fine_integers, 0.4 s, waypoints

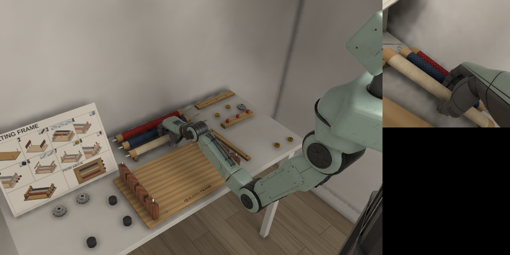R 764 -217 851, 35 -12 -93, 88 -31 37, 44, tips 19 24 149, 30 88 150, 8 88 150, -14 48 80. Base. Camera 55 718 1871, 41 -66 -63, -83 -55 4
76393,-21682,85143,22957,16291,3108,4410,1920,2445,14891,3043,8770,15007,813,8761,14993,-1359,4834,7965,0,0,0

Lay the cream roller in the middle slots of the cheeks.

76437,-21636,85162,22886,16381,3081,3373,1922,3061,14891,3042,8257,15006,813,8249,14993,-1361,4817,8029,-52,0,5
